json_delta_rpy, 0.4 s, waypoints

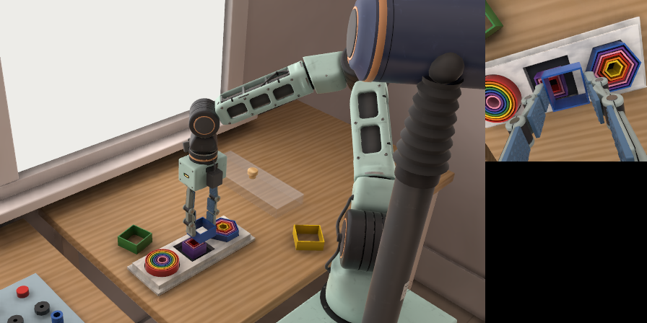R 476 4 85, 0 -1 -100, -2 -100 1, 49. Base. Camera -376 784 970, 58 -62 -52, -70 -71 7

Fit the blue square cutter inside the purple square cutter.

{"arm": {"position": {"x": -3.1, "y": 23.5, "z": -3.9}, "rotation": {"roll": 0.3, "pitch": -0.3, "yaw": 0.2}, "grip": 0.33}, "base": {"forward": -0.3, "left": 0.7, "turn_left": 0.0}}
